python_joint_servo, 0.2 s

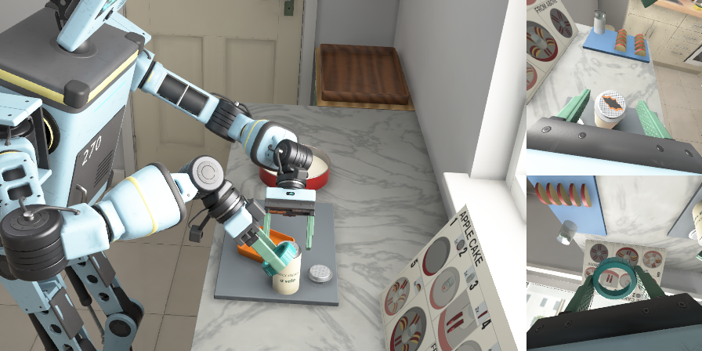R joints 106 58 -86 113 -131 71 -143, 587 -296 245, 72 -6 -69, -26 90 -35, 68. L joints 75 10 -58 72 -97 56 -39, 573 -96 134, 13 -80 -58, -99 -16 -1, 82. Torso joints 480. Camera 775 -1301 1045, -18 84 -52, 97 23 3
right.servo_j([1.845, 1.010, -1.506, 1.975, -2.284, 1.241, -2.489])
right.gripper.move(0.068)
left.servo_j([1.314, 0.176, -1.017, 1.250, -1.684, 0.969, -0.682])
left.gripper.move(0.082)
torso.move(0.480)

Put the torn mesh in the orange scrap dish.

right.servo_j([1.845, 1.009, -1.506, 1.973, -2.282, 1.242, -2.489])
right.gripper.move(0.058)
left.servo_j([1.315, 0.174, -1.015, 1.243, -1.681, 0.970, -0.688])
left.gripper.move(0.072)
